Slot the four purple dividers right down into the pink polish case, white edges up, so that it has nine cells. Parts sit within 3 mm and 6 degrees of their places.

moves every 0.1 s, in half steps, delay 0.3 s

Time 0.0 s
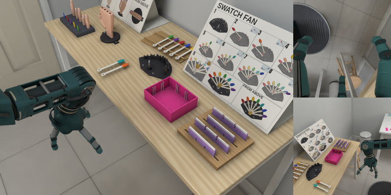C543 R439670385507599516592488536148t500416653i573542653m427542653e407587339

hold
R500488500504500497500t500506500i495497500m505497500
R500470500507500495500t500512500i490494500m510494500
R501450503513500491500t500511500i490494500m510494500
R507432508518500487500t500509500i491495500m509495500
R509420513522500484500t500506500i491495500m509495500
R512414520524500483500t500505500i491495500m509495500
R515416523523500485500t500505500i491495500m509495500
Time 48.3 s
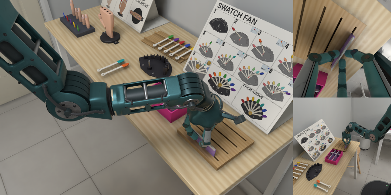C543 R533661375500600500418500443015t500484652i513508653m486508652e453599357

Ri499499499
Rt500500499m506497499
Rt500510495i491494494m509495494
Rt500517492i481489488m517490487
Rt500522488i475486482m523487481
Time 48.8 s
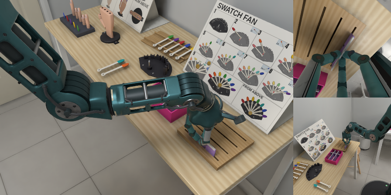C543 R533661375500600500418500443004t500487653i508505653m492505653e453599357

R500498500i477487483
R500486500
R500470500
R499450502499498502500
R496436507499494502500
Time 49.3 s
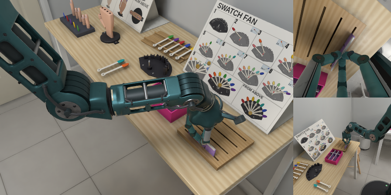C543 R533661375500600500418500443000t500490652i506503651m494503652e453599357

R491442522500482500500
R485458535500470500500
R483472543498464499500
R483482543499462497500
R481488542501464498500
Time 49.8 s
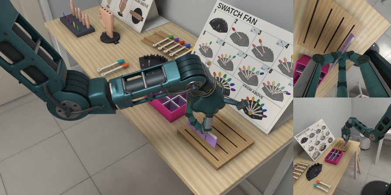C543 R532649377500600500422500438000t500490652i506503651m494503652e453599358

R481490542500464500500
R483492543500464500500
R483494543500464500500
R481496542500464500500
R481496542500462500500
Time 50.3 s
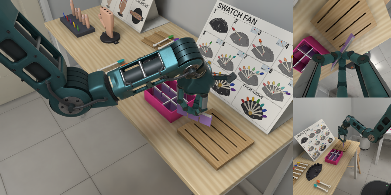C543 R527644388502600499447500415000t500490652i506503651m494503652e453599360

R481498542501462498500
R480498544501464498500
R481500542500464500500
R483500543500464500500
R483500543500464500500
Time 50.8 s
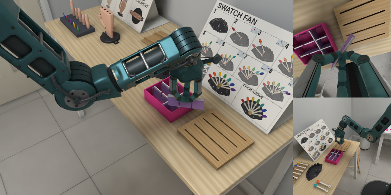C543 R522642400503600500480500402000t500490652i506503651m494503652e455598364

R480502544500464500500
R481502542500464500500
R481504542501464498500
R481506542501464498500
R481506542500464500500
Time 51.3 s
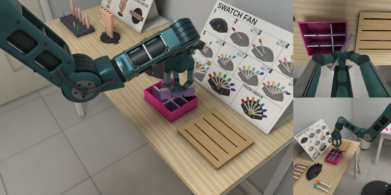C543 R517643411504600500514500401000t500490652i506503651m494503652e457596369

R483508543500464500500
R484510541500464500500
R485514533501472498500
R489514521501480498500
R493510510500490500500
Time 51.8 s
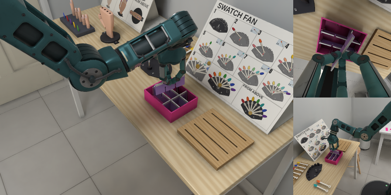C543 R512644423505600502546499411000t500490652i506503651m494503652e460593375

hold
R500500500
hold
R500502500
R502508501504498500500
R502514501508498502500
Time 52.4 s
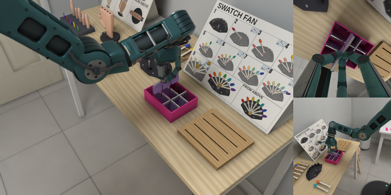C543 R510647428505600503560499420000t500490652i506503651m494503652e461591379

R500516500506500501500
R500514500
R498510499
R496506498
R498506499498500504500
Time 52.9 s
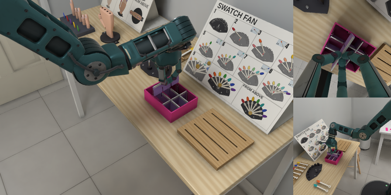C543 R510650429504600507560503420000t500490652i506503651m494503652e461591378

R502510501496500507500
R505514503495500506500
R504518502495500504500
R501522503
R502524501
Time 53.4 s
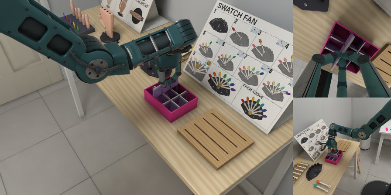C543 R510652428501600505560503420000t500490652i506503651m494503652e462590378

R500524500
R500520500500500500500
R500516500
R500512500
R500506500
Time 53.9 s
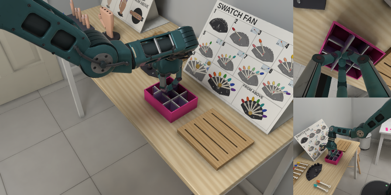C543 R510659429500600503560503420000t500490652i506503651m494503652e465588380

hold
hold
hold
Rt500493499i503502502m497502502
Ri504503503m496502503
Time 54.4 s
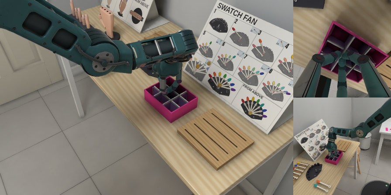C543 R510661429500600503560503420000t500490652i506503651m494503652e466587381

Rm496502502
Rt500494499i501501500m499501500
Rt500499501
Rt500501501i500500499m500500499
Rt500503501
Ri499500499m501500499
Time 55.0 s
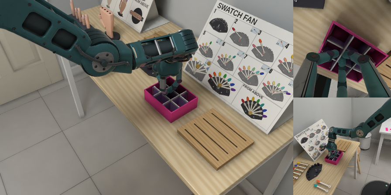C543 R510660429500600503560503420008t500481651i508504653m492504653e466587380

Ri499499500
Rm501499500
hold
Rm500500501
R500498500
R501488498i499500500
R501474498
R501462498
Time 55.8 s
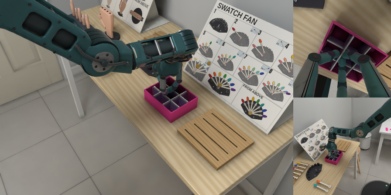C543 R510660429500600503560503420006t500484652i507504653m493504653e466587380

R501458498
R500464500
R500474500
R500486500
hold
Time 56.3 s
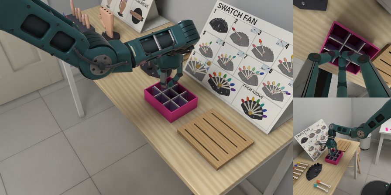C543 R511652428500600504560503420006t500484652i507504653m492505653e464589379

hold
R496482498505500496500t500501500i506503499m495503499
R494466495510500489500t500496500i510506499m490506499
R489462490514500480500t500490500i515509500m486508500
R484464487519502476500t500485500i516510500m484509500
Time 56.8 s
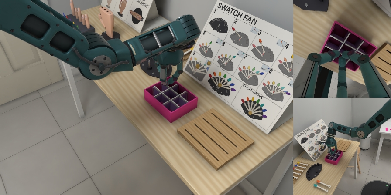C543 R511649428500600504560503420006t500484652i508504653m492505653e464589379

R483466485522502475500t500483500i517510500m483510500
R485470486523500473500t500482500i517510500m483510500
R485474486523500473500
R484478487522500475500
R484480487520502474500
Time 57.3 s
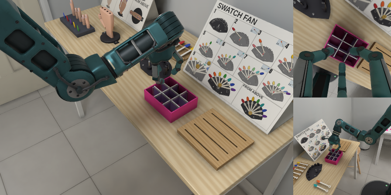C543 R508639426520596520560504420049t500467652i528516652m472516652e452598371

R484480487521502472500
R486480488520500474500
R488484487517500480500
R495492493510500489500
R498498499
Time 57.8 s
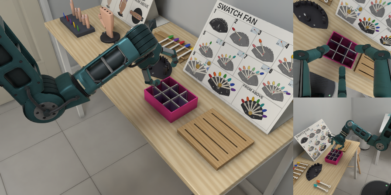C543 R504633423542583537561505421070t500457652i537522652m463521652e435605361

hold
R500500500500500500500
R500500500
hold
hold
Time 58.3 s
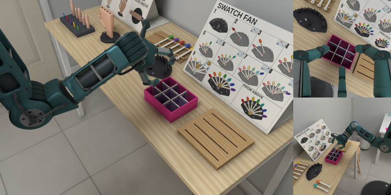C543 R503631422548577542561505421070t500457652i537522652m463521652e428606358

hold
hold
hold
hold
hold
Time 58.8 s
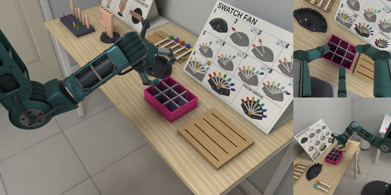C543 R503631422548577542561505421070t500457652i537522652m463521652e428606357

hold
hold
hold
hold
hold
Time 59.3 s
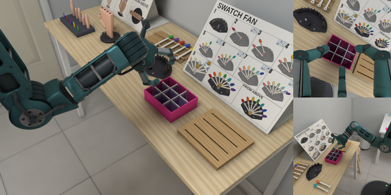C543 R503631422548577542561505421070t500457652i537522652m463521652e428606357

done
